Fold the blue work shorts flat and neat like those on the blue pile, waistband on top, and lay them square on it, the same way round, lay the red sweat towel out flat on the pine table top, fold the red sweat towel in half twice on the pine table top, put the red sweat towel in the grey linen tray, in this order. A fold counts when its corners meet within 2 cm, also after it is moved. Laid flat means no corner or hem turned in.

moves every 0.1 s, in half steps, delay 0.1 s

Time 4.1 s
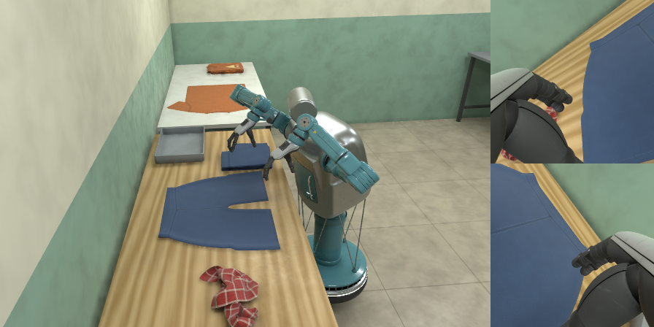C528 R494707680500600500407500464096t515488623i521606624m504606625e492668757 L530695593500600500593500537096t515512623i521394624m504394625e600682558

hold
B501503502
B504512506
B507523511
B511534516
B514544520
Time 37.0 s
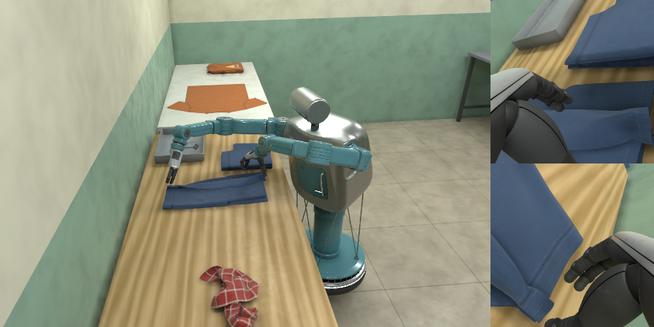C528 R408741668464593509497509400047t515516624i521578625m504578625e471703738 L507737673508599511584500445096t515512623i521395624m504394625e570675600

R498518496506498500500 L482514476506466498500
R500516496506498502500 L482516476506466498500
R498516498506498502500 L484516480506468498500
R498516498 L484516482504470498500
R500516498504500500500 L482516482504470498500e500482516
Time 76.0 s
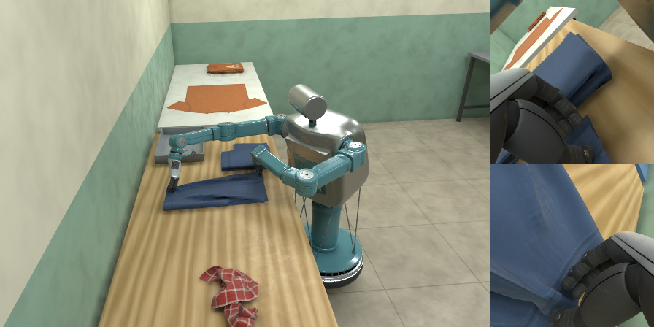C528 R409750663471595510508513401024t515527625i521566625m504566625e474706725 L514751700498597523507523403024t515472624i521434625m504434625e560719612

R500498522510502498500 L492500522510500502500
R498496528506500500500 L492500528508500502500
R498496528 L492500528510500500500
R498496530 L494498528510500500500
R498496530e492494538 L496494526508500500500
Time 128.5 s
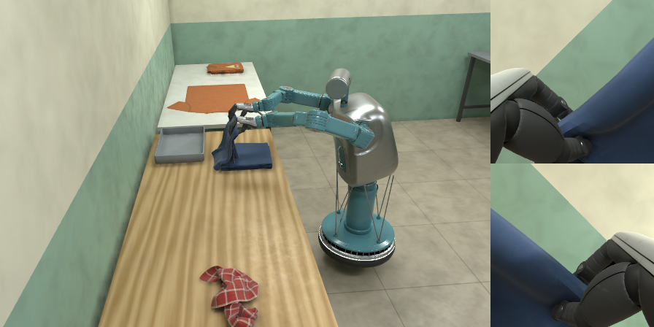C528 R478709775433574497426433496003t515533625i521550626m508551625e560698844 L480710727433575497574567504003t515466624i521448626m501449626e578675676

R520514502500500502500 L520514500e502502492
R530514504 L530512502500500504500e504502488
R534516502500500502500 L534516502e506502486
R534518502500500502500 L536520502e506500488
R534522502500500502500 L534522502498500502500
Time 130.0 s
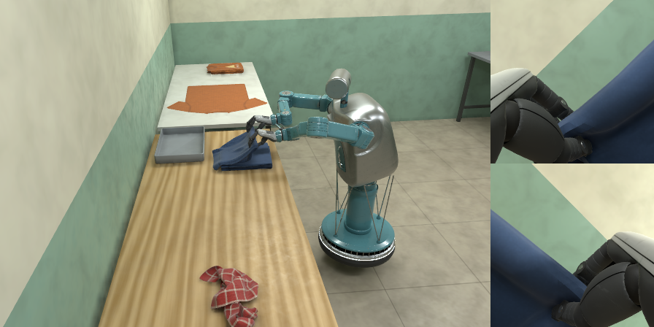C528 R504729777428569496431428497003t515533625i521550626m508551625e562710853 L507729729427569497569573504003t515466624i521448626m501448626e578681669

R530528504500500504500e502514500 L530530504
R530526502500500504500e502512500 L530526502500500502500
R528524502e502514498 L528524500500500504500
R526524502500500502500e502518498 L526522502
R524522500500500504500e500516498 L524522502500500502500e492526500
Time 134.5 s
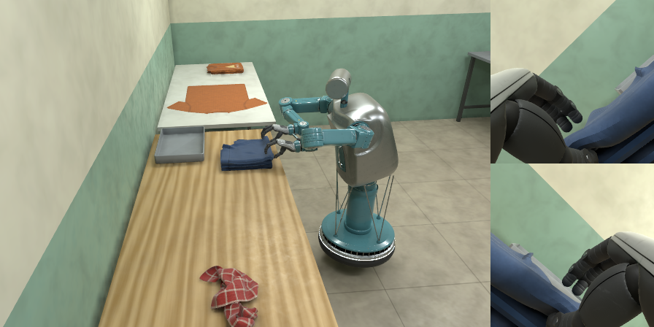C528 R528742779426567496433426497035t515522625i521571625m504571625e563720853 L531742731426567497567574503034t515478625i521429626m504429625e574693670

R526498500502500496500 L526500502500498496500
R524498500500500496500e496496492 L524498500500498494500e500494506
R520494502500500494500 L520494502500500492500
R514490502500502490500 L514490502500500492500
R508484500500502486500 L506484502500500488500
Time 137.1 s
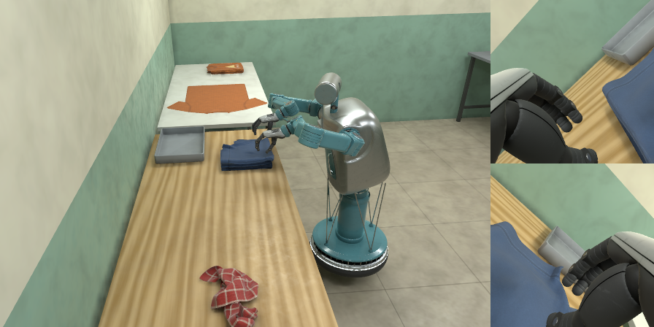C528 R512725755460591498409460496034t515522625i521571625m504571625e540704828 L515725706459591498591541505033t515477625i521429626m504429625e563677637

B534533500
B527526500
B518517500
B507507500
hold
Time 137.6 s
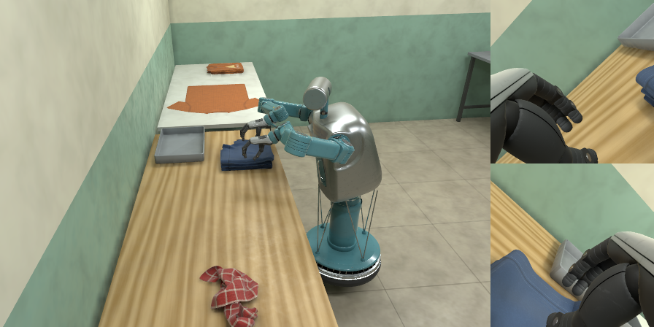C528 R500725741460592498409460496034t515522625i521571625m504571625e528704814 L502725693460591498591540505033t515477625i521429626m504429625e551677623

hold
hold
hold
hold
hold
R494500502500494498500t500496500i500504500m500504500
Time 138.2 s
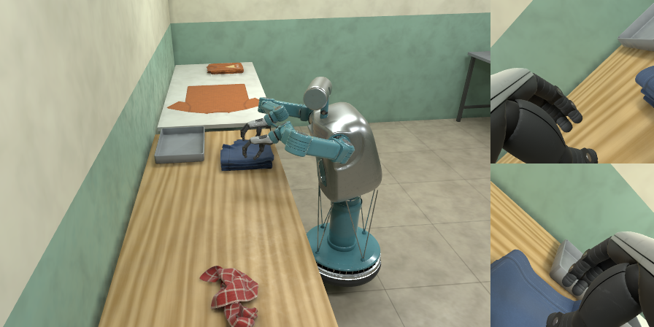C528 R501725742460591498409460496034t515522625i521571625m504571625e529704815 L503725693459591497591541505033t515477625i521429626m504429625e551677623

R490498504500488498500
R488498506500486498500
R486498506500482496500
R484496508500480496500
R482496510500478496500
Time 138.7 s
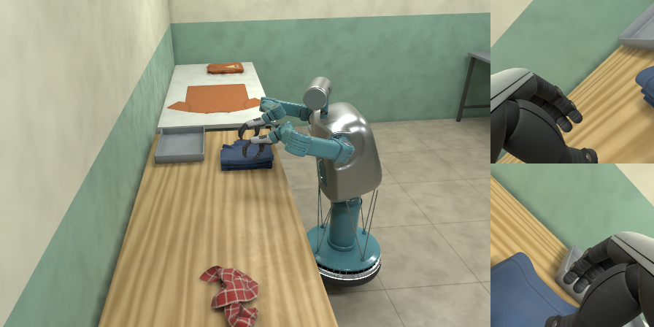C528 R498725742463593493409462484042t515518625i521575625m504575625e533705823 L503725693459591498591541505033t515477625i521429626m504429625e551677623

R480498508502476496500
R480500510502474496500
R480498512502474496500
R478498512502472494500
R476500512502470494500
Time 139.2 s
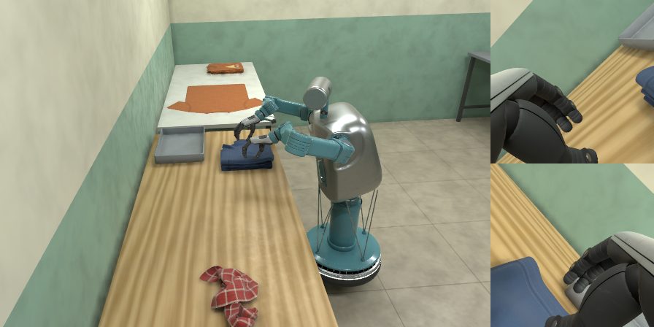C528 R493724745469594487414466462042t515518625i521575625m504575625e539707832 L503725693459591498591541505033t515477625i521429626m504429625e551677623

R476498514502470494500
R476498514502468496500e518496520
R476498514504466496500
R476500516504466496500
R474500516504466494500
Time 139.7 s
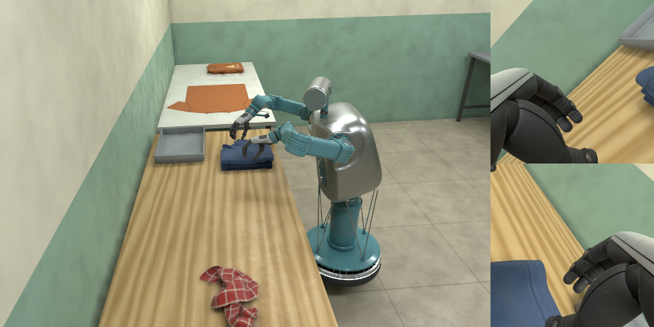C528 R487724748479596482427472437042t515518625i521575625m504575625e542707836 L503725693459591498591541505033t515477625i521429626m504429625e551677623

R474500516506466496500
R476500514506466496500
R478504516506466496500
R478506516506466498500
R478510516506466498500
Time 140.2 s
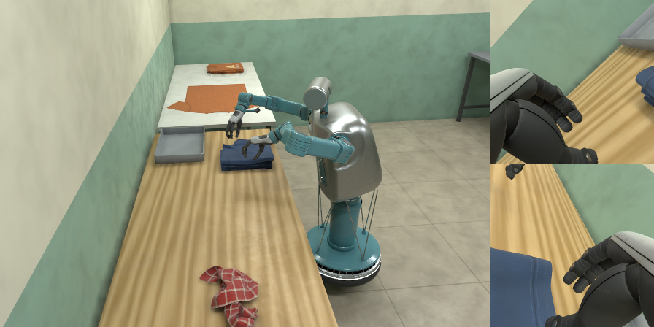C528 R480724753489598481450478416042t515518625i521575625m504575625e539708833 L503725693459591497591541505033t515477625i521429626m504429625e551677623

R480512516506466498500
R480514516506468498500
R480514516506470498500
R482516516506472500500
R484518516506474500500
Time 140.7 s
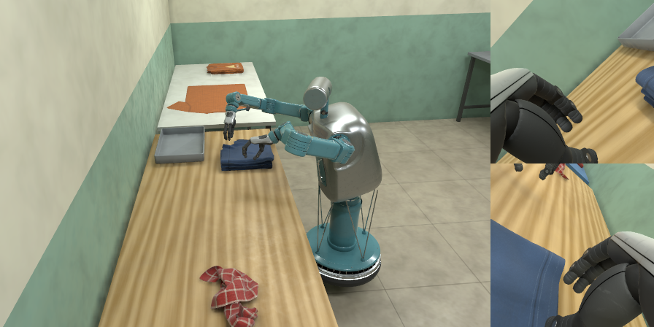C528 R475728757497599484477484404042t515518625i521575625m504575625e534709825 L503725693459591497591541505033t515477625i521429626m504429625e551677623

R486516514506474500500
R486514512504476500500
R488514512504480500500
R490514512504482500500
R490512510504482500500
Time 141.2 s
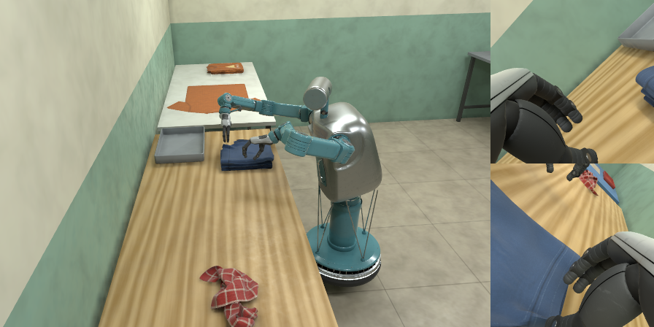C528 R471732761500599487499487401042t515518625i521575625m504575625e529709817 L503725693459591497591541505033t515477625i521429626m504429625e551677623

R490510508504486500500
R494506504504492500500
hold
hold
hold
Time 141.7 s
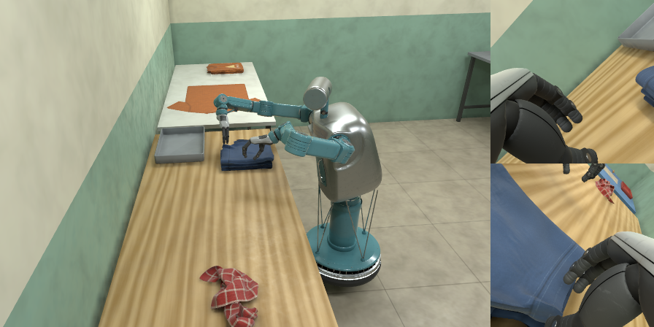C528 R470734762501599490508490401042t515518625i521575625m504575625e528708813 L503725693459591498591541505033t515477625i521429626m504429625e551677623

hold
R500500502
R502500504
hold
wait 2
L496500502500502498500
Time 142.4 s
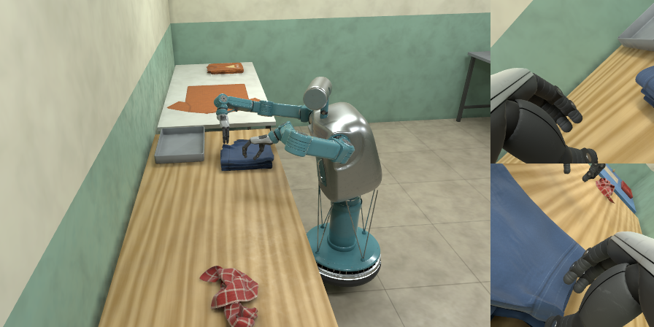C528 R470734763501599490508490401042t515518625i521575625m504575625e528708813 L503725693459591498591541505033t515477625i521429626m504429625e551677623

L492500504500504496500
L488500506500506496500
L486500506500508496500
L486500506500508494500
L486500508500510492500
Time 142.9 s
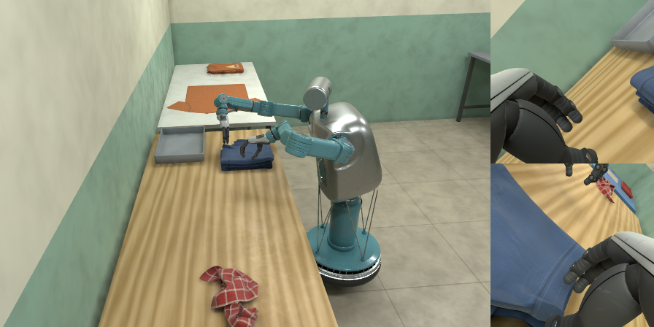C528 R470734763501599490508490401042t515518625i521575625m504575625e528708813 L500725695463593500593537499033t515477625i521429626m504429625e552678622

L486500510500510492500
L484500510500510492500
L484502510500512492500
L482502512500512492500
L480502512500512492500
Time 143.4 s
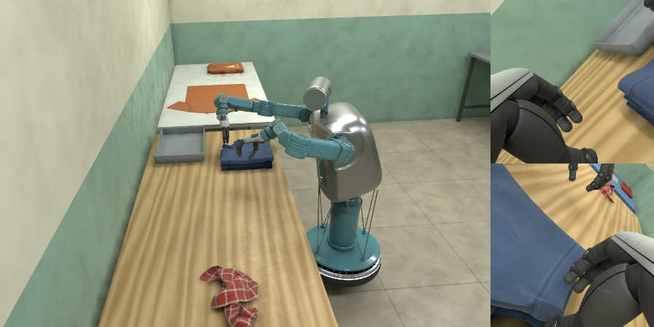C528 R470734763501599490508490401042t515518625i521575625m504575625e528708813 L496726698471596503595529489033t515477625i521429626m504429625e551680622

L480502514500514490500
L480502514498516490500
L480502514498516490500
L480502514498516490500
L480502516498516490500e490500512
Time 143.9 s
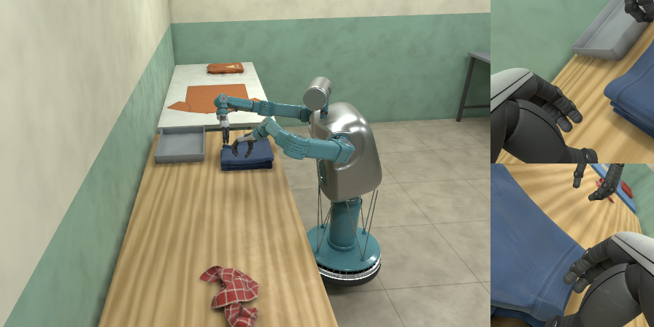C528 R470734763501599490508490401042t515518625i521575625m504575625e528708813 L491726701481598505595519475033t515477625i521429626m504429625e549681624

L480504518498518490500e490498514
L478504518496518488500
L478506518496518488500
L480506518496520488500
L478506522494522488500
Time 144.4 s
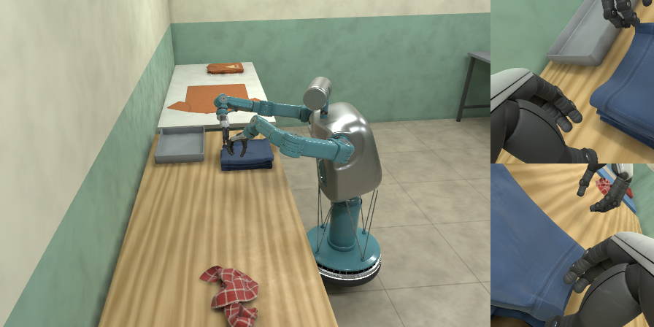C528 R470734763501599490508490401042t515518625i521575625m504575625e528708813 L486728706493600503591508459033t515477625i521429626m504429625e545682629

L476506524492524486500
L476508526490528486500
L476508528490530486500
L476510530488530486500
L476510530488530486500
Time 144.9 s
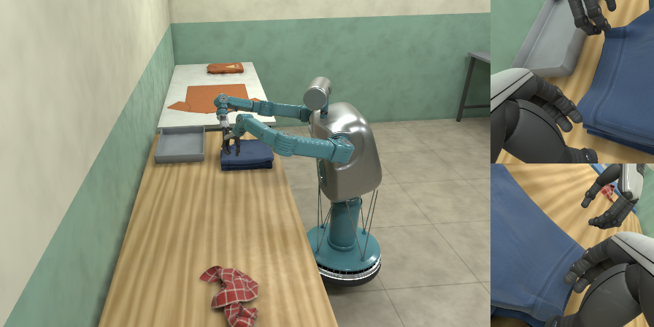C528 R470734763501599490508490401042t515518625i521575625m504575625e528708813 L480730713507600494577491437033t515477625i521429626m504429625e538686643

L480512528488528488500
L482512526488526490500
L484512522490524492500
L486512518492520494500
L490512514492514496500
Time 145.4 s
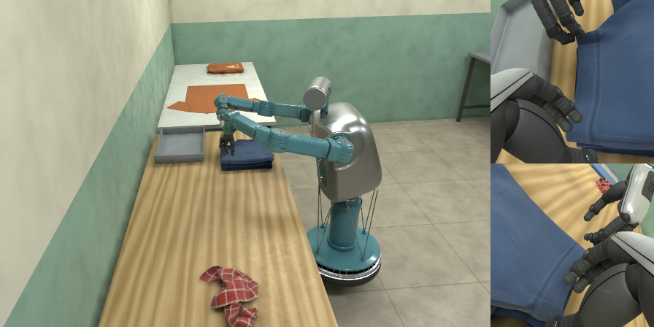C528 R470734763501599490508490401042t515518625i521575625m504575625e528708813 L475733719514597482558477422033t515477625i521429626m504429625e533690661

L494512510494510498500
L496512504
L498512502
L498512500500500500500
L500514500
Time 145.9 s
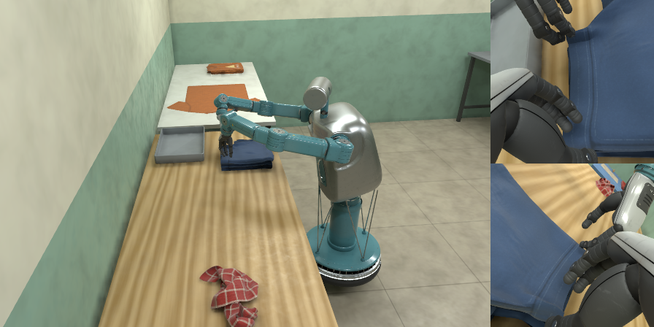C528 R470734763501599490508490401042t515518625i521575625m504575625e528708813 L474736721515597479555474420033t515477625i521429626m504429625e533692665

L500514500
L500514500
L500512500
L500512500
L500512498
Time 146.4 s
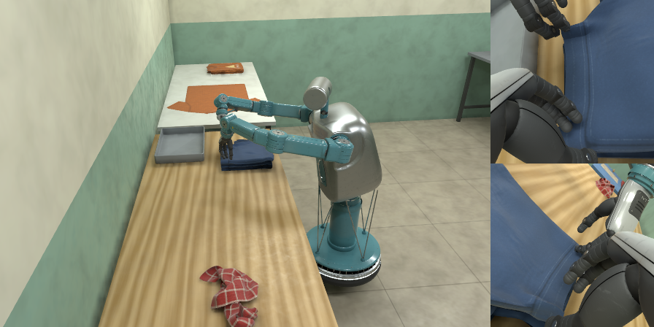C528 R470734763501599490508490401042t515518625i521575625m504575625e528708813 L474740721515597479554474420033t515477625i521429626m504429625e533694665

L500512498e500498496
L500510500
L500506502
hold
L500502500
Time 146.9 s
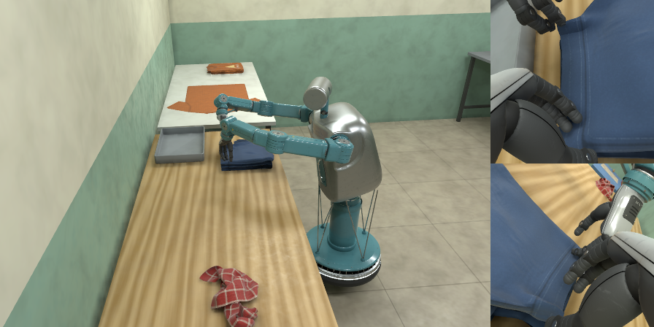C528 R470734763501599490508490401042t515518625i521575625m504575625e528708813 L474742721515597479555474420033t515477625i521429626m504429625e533694664

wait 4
L500500502
hold
hold
hold
L500500498
L502500496
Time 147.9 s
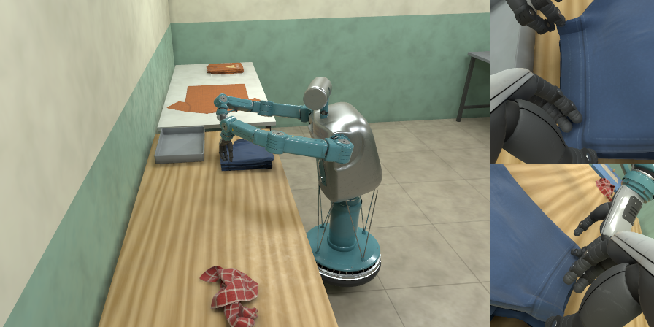C528 R470734763501599490508490401042t515518625i521575625m504575625e528708813 L474742721515597479554474420033t515477625i521429626m504429625e532694664

L502500494
L500500492
L500502492
L500502492
L500500492
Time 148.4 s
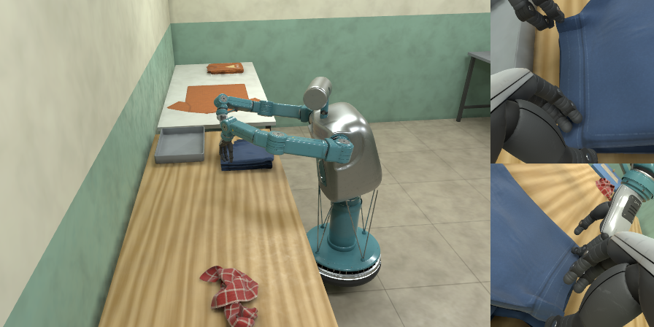C528 R470734763501599490508490401042t515518625i521575625m504575625e528708813 L474742719515597479555474420033t515477625i521429626m504429625e533694662

L500500494
L500502494
L500502492
L500500492
L500500492
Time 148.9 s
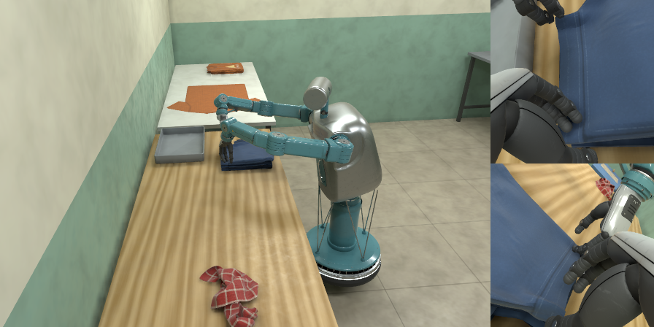C528 R470734763501599490508490401042t515518625i521575625m504575625e528708813 L475743717515597479554474420033t515477625i521429626m504429625e533695660

L500500492
L500502494
L500502494
L500502494
hold
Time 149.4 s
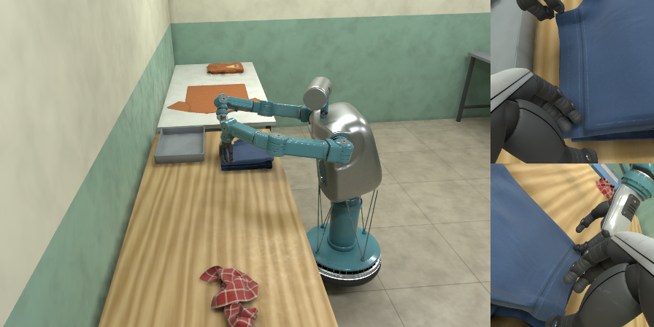C528 R470734763501599490508490401042t515518625i521575625m504575625e528708813 L475743715515597479554474420033t515477625i521429626m504429625e533695659

L500500498
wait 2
R498504498t500504500i500497500m500497500 L500496500
R498508498504498500500t500505500i500498500m500499500 L500490500i500501499
R498510498506498500500t500512498i500493499m500496499 L500486500
R498510498506496502500t500502500i500499500m500499500 L500484500
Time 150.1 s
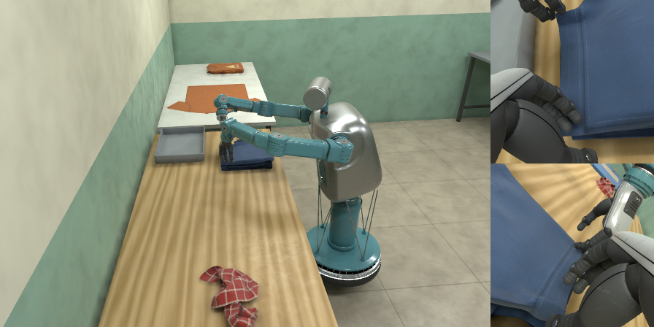C528 R470735763501600492508492401036t515522624i521573625m504573625e527708812 L475741715515597479555474420033t515477625i521430625m504429625e533694659

R498512496506496502500t500507498i500494499m500496499 L500482498i500499500
R498514496506498500500t500496501i500501501m500499501 L500480498i500499501
R498514498504498500500i500501500 L502476494
R498512498504498500500m500501500e502496498 L504474490502496502500
R500512498504498500500 L508474476506490504500
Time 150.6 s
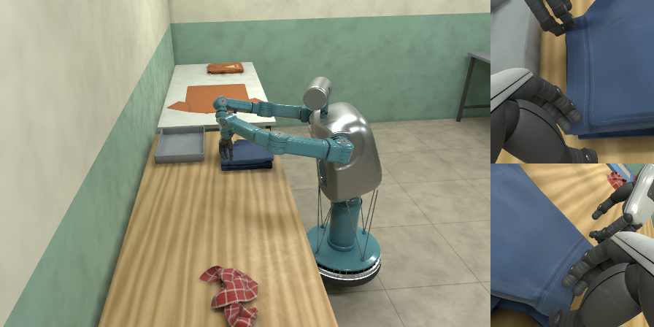C528 R469739762501600496511496401032t515524624i521570625m504571626e527708810 L475736714515597479555475420033t515477625i521429626m504429625e534691657

R500512498504498502500 L514474462510484508500e517478428
R500512498 L523474452512478510500
R500508500502498500500 L527474448514476512500
R500508500 L529476444514474512500
R498508498502500500500 L527478446514474512500
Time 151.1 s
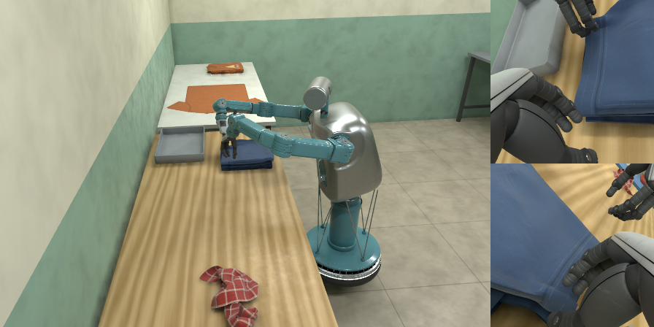C528 R469741762500600499513499401033t515523625i521571625m504571625e527708810 L480729703508599491570488430033t515477625i521429626m504429625e541686634

R500506500 L525482452512478512500
R500504500 L521486460508482510500
L512494476504490504500
hold
L500500500500500500500
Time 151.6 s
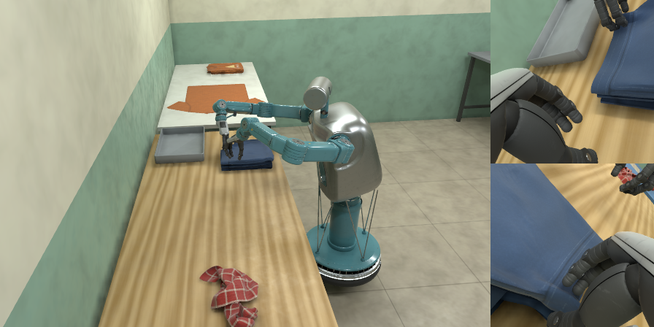C528 R469742762500600500513500401033t515523625i521571625m504571625e527709810 L485725693500600500581500442033t515477625i521429626m504429625e548686622

hold
hold
Rt500504500i500498501m500498501
Rt500506500i500496501m500496501
Rt500506500i500495500m500495500
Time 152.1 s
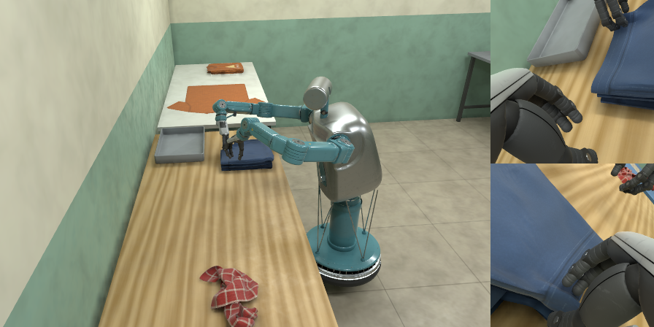C528 R469742762500600500513500401029t515526625i521569626m504570626e527709810 L485725693500600500581500442033t515477625i521429626m504429625e548686622

Rt500505500i500493500m500494500
Rt500505500i500493500m500494500
Rt500504500i500494500m500494500
Rt500505500i500493500m500494500
Rt500505500i500493500m500494500
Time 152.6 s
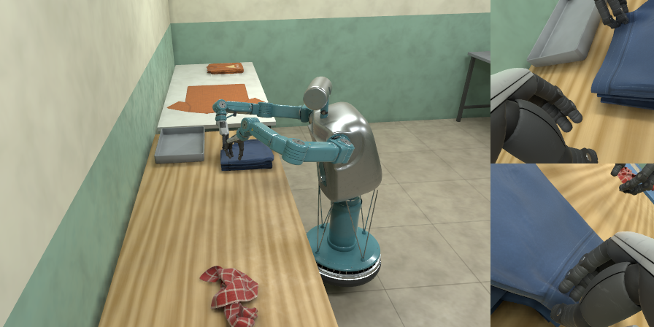C528 R469742762500600500513500401012t516533625i521560626m504561626e527709810 L485725693500600500581500442033t515477625i521429626m504429625e548686622

Rt499505500i500493500m500494500
Rt499505499i500492499m500494499
Rt500505500i500492499m500494500
Rt500506499i500493498m500494499
Rt500507499m500494499
